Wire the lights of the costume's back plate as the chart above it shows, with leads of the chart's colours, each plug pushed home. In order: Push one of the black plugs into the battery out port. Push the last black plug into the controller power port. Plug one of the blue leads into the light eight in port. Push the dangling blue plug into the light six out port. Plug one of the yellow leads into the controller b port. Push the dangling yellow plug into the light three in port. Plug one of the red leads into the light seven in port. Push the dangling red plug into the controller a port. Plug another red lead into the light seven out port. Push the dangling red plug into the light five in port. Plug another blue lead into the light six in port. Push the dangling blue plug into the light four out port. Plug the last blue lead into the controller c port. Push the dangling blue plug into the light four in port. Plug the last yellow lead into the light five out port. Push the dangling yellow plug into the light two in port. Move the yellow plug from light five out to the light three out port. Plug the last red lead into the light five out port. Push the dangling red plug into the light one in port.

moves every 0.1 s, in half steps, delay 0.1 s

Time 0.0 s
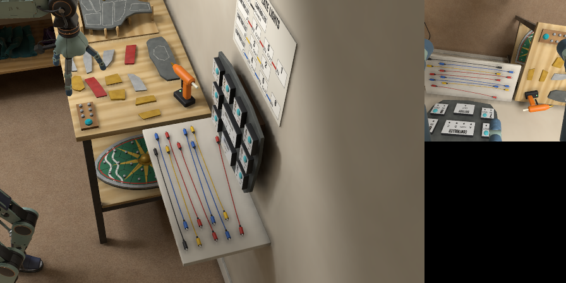C548 R412783567501600500509500600142t500418647i571541647m429541647e327736565

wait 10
R500492500
R500478500e498480501
R502470499e498464501
R504476499e496462501
R504500499
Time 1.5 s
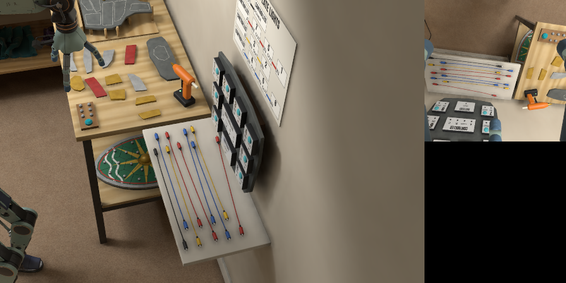C548 R412778567501600500509500600142t500418647i571541647m429541647e327732565

hold
hold
hold
hold
hold
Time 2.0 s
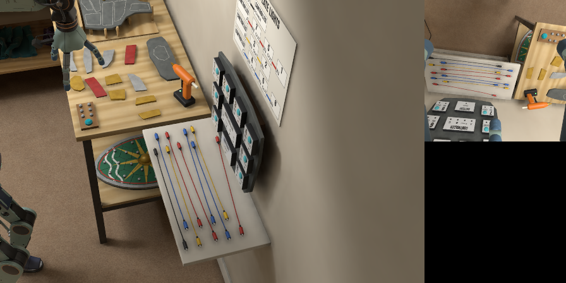C548 R412778567501600500509500600142t500418647i571541647m429541647e327730565

B503497503
B508493508
R501500497 B513487514
B519482519
B524478524
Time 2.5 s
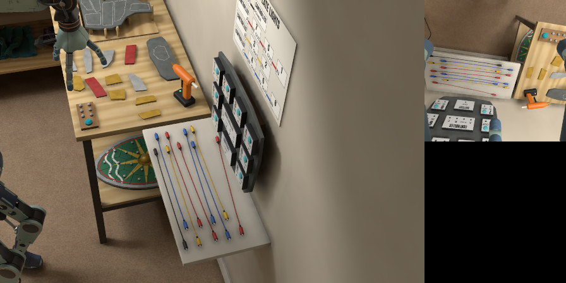C548 R414778567501600500507500600142t500418647i571541647m429541647e329730562

B528474528
B531471532
B534469535
B537467537
B538465539
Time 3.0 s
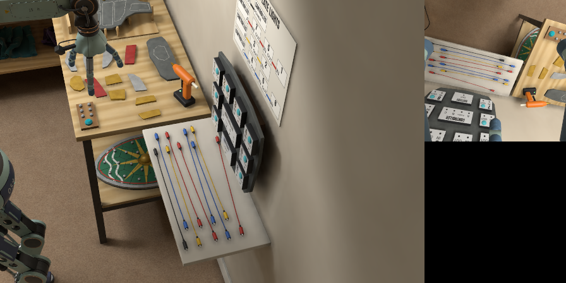C548 R428778562501600500496500600142t500418647i571541647m429541647e344730549

B538465538
B538465539
B538466538
B535468536
B531471532
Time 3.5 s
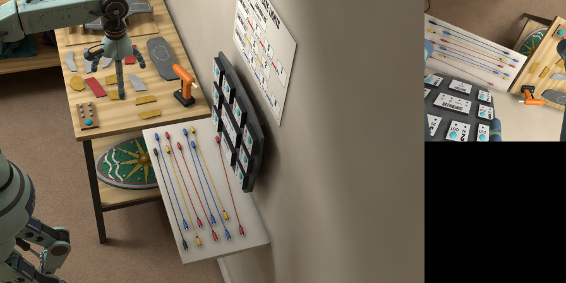C548 R447778560501600500481500598142t500418647i571541647m429541647e366730534

B528474529
B524478524
B519482520
B514487515
B508492509
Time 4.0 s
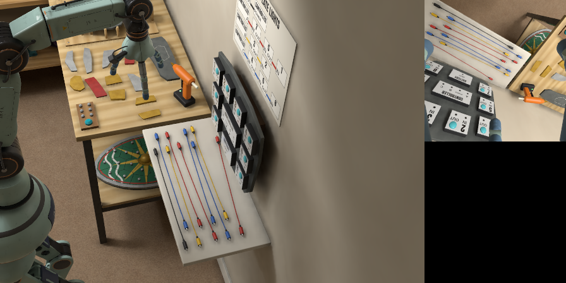C548 R461778560500600500471500596142t500418647i571541647m429541647e382730526

hold
hold
hold
hold
hold
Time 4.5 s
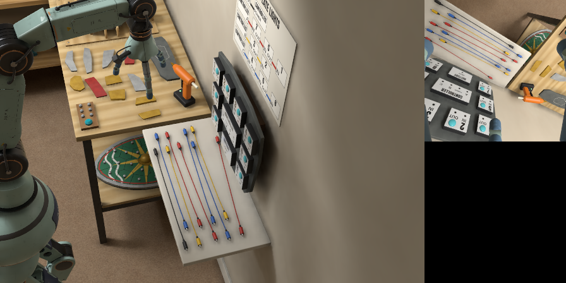C548 R462778560501600500469500595142t500418647i571541647m429541647e385730525

R505516490t500507500i494497500m506497500
R509534482499502503500t500512500i490494500m510494500
R515548474497504505500t500511500i490494500m510494500
R519558468497508505500t500509499i491495499m509495499
R520564466497510505500t500506500i491495500m509495500
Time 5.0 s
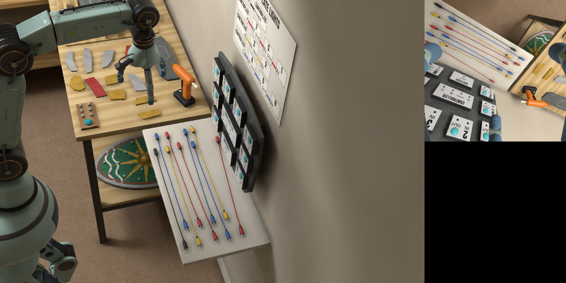C548 R464784557499600499471500596126t500429647i562536647m438536647e386730525

R519568462497512505500t500505500i490495500m510495500
R521572461499512504500t500505500i490494500m510494500
R521572461499512503500t500507500i490494500m510494500
R520572460499512503500t500508500i490494500m510494500
R519570462500512500500t500508500i490494499m510494499
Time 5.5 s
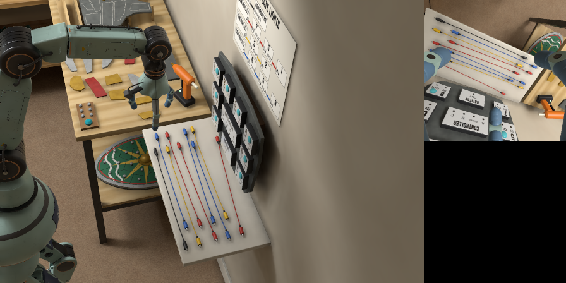C548 R470803547494600499481500598099t500438647i548528647m452528647e391732525

R521572461500512500500t500508500i490494496m510494496
R520572460500512500500t500508500i490494491m510494491
R521570461500512500500t500509500i488493487m512493487
R519570462499510498500t500510498i490494490m510494490
R521570461499510498500t500512492i490494494m510494494
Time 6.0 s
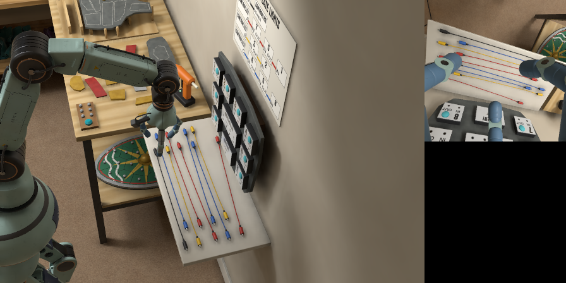C548 R476823536492600500492499600065t500451647i531518639m469518639e399735524

R521570461499510498500t500512489i492495498m508495498
R521572461499512498500t500512488i495497499m505497499
R519570462499510498500t500511493i496498500m504498500
R519572462499510498500t500508496i498499500m502499500
R518572460499510496500t500506499
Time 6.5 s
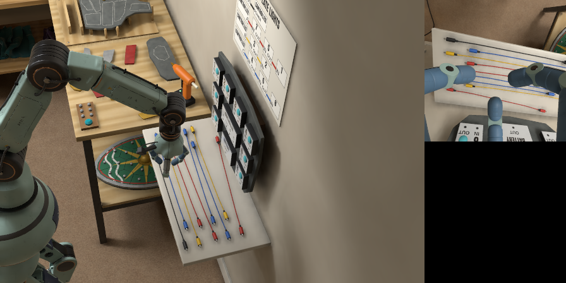C548 R482842526493600501502500600036t500469634i521512633m479512633e410740522

R519570462499510496500t500505500
R520572460499510496500t500495501i497498498m503498498
R521570461501508496500t500503500i500500499m500500499
R519572462500508494500i501500500m500501500
R519570462498508494500t500505499i501501501m499501501
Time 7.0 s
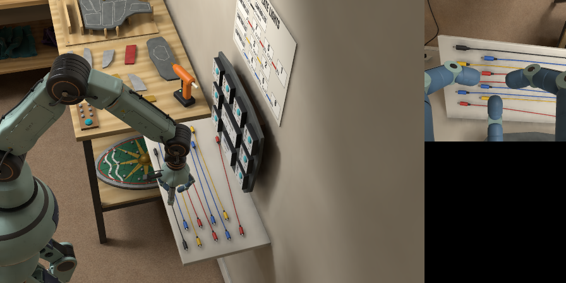C548 R488862515495600501511499599030t500473633i518510632m482510632e422747518

R519572462498508494500
R520570464498508494500
R520568464498508494500
R517564467499506496500
R513558470499506498500
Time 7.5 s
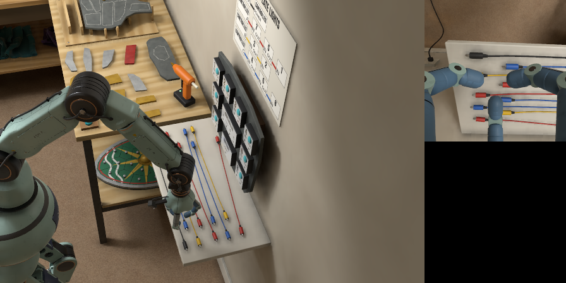C548 R493881505500600500519500598028t500478632i519511633m481511633e433758513

R513552475
R512544479500504500500
R508536485
R504528492
R501514497
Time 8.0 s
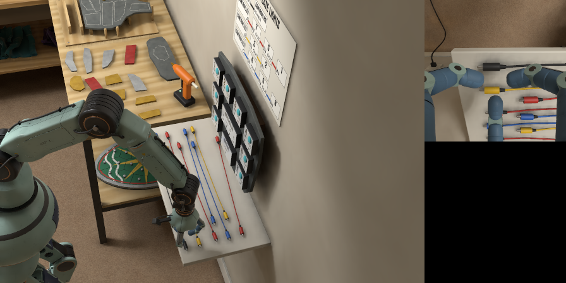C548 R497895499500600501523499597028t500478632i519511633m481511633e441768509

hold
R500500500
hold
R500504500
R500516500
R499532498498500501500
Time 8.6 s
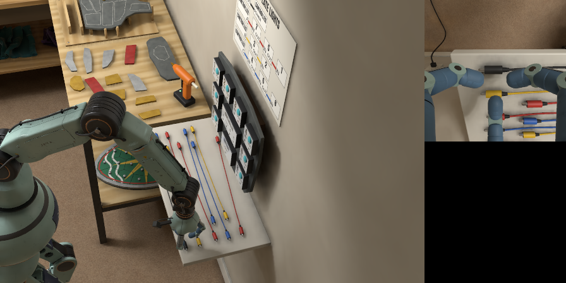C548 R497897498500600500523500597028t500478632i519511633m481511633e442769508

R499542498
R499544498
R500536500
R500526500
R500514500
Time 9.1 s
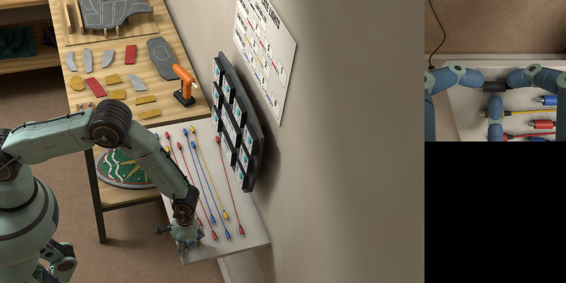C548 R497907498500600500523500597028t500478632i519511633m481511633e446776508

hold
Rt500504500i496498500m504498500
hold
Rt500504500i496498500
Rt500504500i496498500m504497500
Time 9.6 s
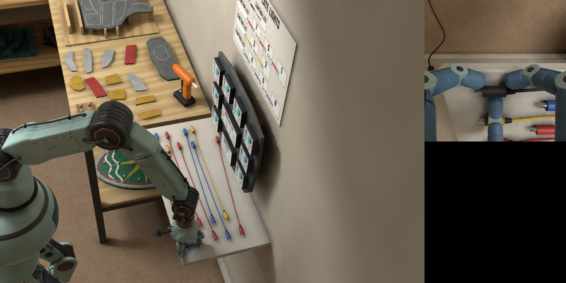C548 R497909498500600500523500597023t500480632i517510632m484510632e446777508

Ri496498500
Rt500499500i501500500m499500500
Rt500500499i498499498m502498498
Rt500501498i496498497m504498497
hold
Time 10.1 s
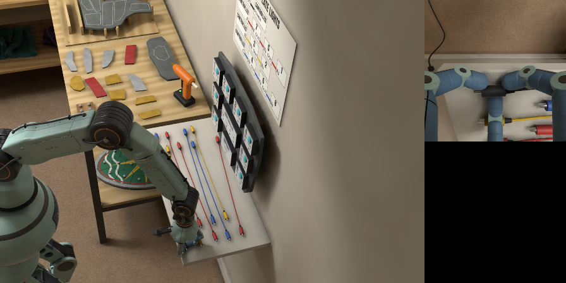C548 R497909498500600500523500597018t500482632i515508632m485509632e446777508

Rt500502499m504498498
Ri497499499
Rt500501500i498500499m503499499
hold
hold
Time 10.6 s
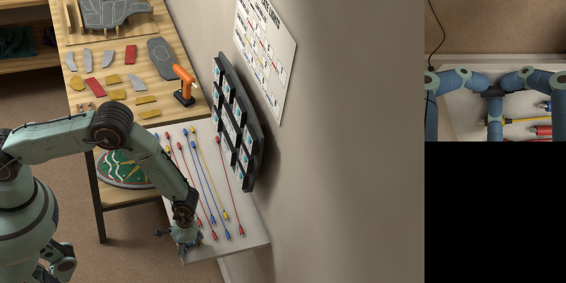C548 R497909498500600500523500597016t500484631i514507631m486508631e446777508

R492498496i498500499
R485496492
R483498493
R485500494
R492500496
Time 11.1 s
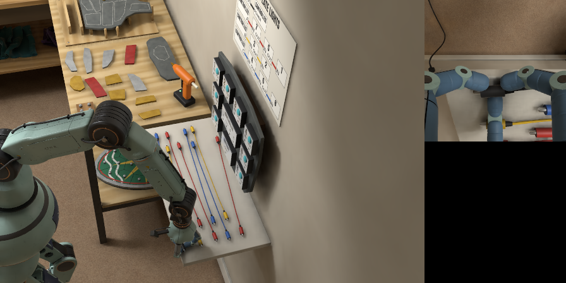C548 R495908497500600500523500597016t500484631i514507631m485508632e445775507

hold
hold
R497500499
R495500497497500499500
R495500497492500496500i499500500m501500500
R498500501485500494500t500499500i501501500m499501500
